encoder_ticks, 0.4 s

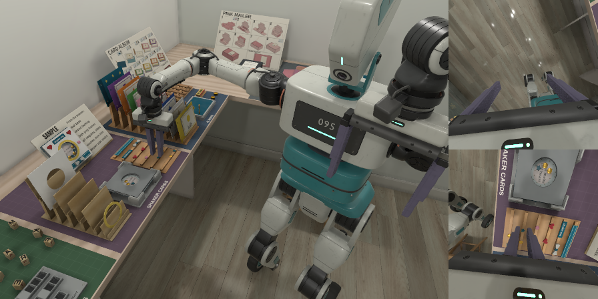R joints 75 91 -72 104 -89 93 -11, 361 -502 895, 0 0 -100, 42 -91 0, 20. L joints 156 27 -125 80 -36 104 -139, 399 187 1219, 0 0 -100, 0 -100 0, 128. Torso joints 311. Base. Camera 874 231 1603, -61 -49 -62, -65 75 4
2906,3084,1225,3235,1035,3103,1918,20,3822,2357,624,2963,1637,3230,472,128,311,0,0,2048

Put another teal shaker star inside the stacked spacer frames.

2896,3094,1217,3239,1035,3087,1913,20,3823,2357,624,2964,1637,3229,472,128,311,0,0,2048
